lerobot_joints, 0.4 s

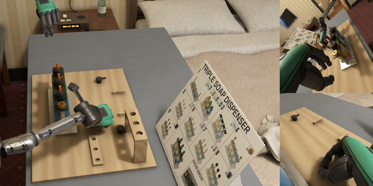R joints 96 47 -93 85 118 -39 6, 598 -73 28, -27 51 -82, 89 47 0, 8, tips 15 30 124, 15 61 126, 6 44 67, -10 41 59, -21 40 54. L joints 122 83 -95 101 140 -74 -64, 472 281 202, 13 -27 -96, -16 94 -28, 20, tips 15 -29 125, 24 -64 125, 6 -64 126, -10 -40 66, -21 -39 59. Torso joints 170. Base. Camera 483 -1174 902, 20 80 -56, 98 -22 4
{"right_j1.pos": 95.7, "right_j2.pos": 46.6, "right_j3.pos": -93.5, "right_j4.pos": 85.1, "right_j5.pos": 117.8, "right_j6.pos": -39.4, "right_j7.pos": 6.1, "right_grip.pos": 8, "right_thumb_x.pos": 15.4, "right_thumb_y.pos": 30.0, "right_thumb_z.pos": 124.4, "right_index_x.pos": 15.3, "right_index_y.pos": 61.4, "right_index_z.pos": 125.7, "right_middle_x.pos": 6.3, "right_middle_y.pos": 43.9, "right_middle_z.pos": 67.1, "right_ring_x.pos": -9.6, "right_ring_y.pos": 40.6, "right_ring_z.pos": 58.9, "right_little_x.pos": -21.4, "right_little_y.pos": 39.9, "right_little_z.pos": 53.6, "left_j1.pos": 122.4, "left_j2.pos": 83.2, "left_j3.pos": -95.1, "left_j4.pos": 101.2, "left_j5.pos": 140.1, "left_j6.pos": -73.5, "left_j7.pos": -63.7, "left_grip.pos": 21, "left_thumb_x.pos": 15.1, "left_thumb_y.pos": -29.1, "left_thumb_z.pos": 124.6, "left_index_x.pos": 24.1, "left_index_y.pos": -64.4, "left_index_z.pos": 125.3, "left_middle_x.pos": 6.2, "left_middle_y.pos": -64.4, "left_middle_z.pos": 125.8, "left_ring_x.pos": -10.0, "left_ring_y.pos": -40.0, "left_ring_z.pos": 66.0, "left_little_x.pos": -21.1, "left_little_y.pos": -39.3, "left_little_z.pos": 59.2, "t1.pos": 170.2, "forward.pos": 0.0, "left.pos": 0.0, "turn_left.pos": 0.0}

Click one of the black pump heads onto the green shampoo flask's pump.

{"right_j1.pos": 97.2, "right_j2.pos": 46.3, "right_j3.pos": -93.1, "right_j4.pos": 85.3, "right_j5.pos": 117.1, "right_j6.pos": -41.2, "right_j7.pos": 6.3, "right_grip.pos": 0, "right_thumb_x.pos": 16.1, "right_thumb_y.pos": 37.4, "right_thumb_z.pos": 122.6, "right_index_x.pos": 16.3, "right_index_y.pos": 53.5, "right_index_z.pos": 123.6, "right_middle_x.pos": 6.3, "right_middle_y.pos": 44.9, "right_middle_z.pos": 64.7, "right_ring_x.pos": -10.6, "right_ring_y.pos": 41.9, "right_ring_z.pos": 57.6, "right_little_x.pos": -21.4, "right_little_y.pos": 41.0, "right_little_z.pos": 52.4, "left_j1.pos": 122.4, "left_j2.pos": 83.2, "left_j3.pos": -95.1, "left_j4.pos": 101.2, "left_j5.pos": 140.1, "left_j6.pos": -73.6, "left_j7.pos": -63.7, "left_grip.pos": 21, "left_thumb_x.pos": 15.1, "left_thumb_y.pos": -28.9, "left_thumb_z.pos": 124.6, "left_index_x.pos": 24.1, "left_index_y.pos": -64.5, "left_index_z.pos": 125.3, "left_middle_x.pos": 6.2, "left_middle_y.pos": -64.3, "left_middle_z.pos": 125.8, "left_ring_x.pos": -10.0, "left_ring_y.pos": -40.0, "left_ring_z.pos": 66.2, "left_little_x.pos": -21.6, "left_little_y.pos": -39.3, "left_little_z.pos": 58.7, "t1.pos": 170.2, "forward.pos": 0.0, "left.pos": 0.2, "turn_left.pos": 0.0}
